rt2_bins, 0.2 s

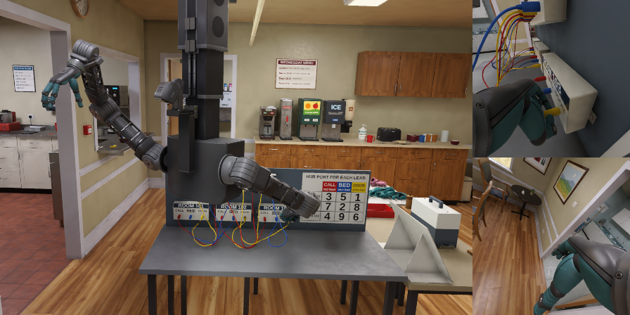R 472 -252 739, 0 0 -100, 100 0 0, 96, tips 15 -12 123, 21 106 124, 4 106 125, -13 107 122. L -555 183 77, -41 -27 -87, -54 84 0, 1, tips 15 -36 105, 18 -60 108, 7 -45 63, -10 -43 56. Base. Camera 1198 952 812, -82 -53 -19, -55 84 3

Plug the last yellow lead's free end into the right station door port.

0 128 128 128 128 128 128 0 128 128 128 128 128 128 128 128 128 128 128 128 127 128 128 128 128 128 255 128 128 128 128 128 128 128 128 128 128 128 128 128 128 128
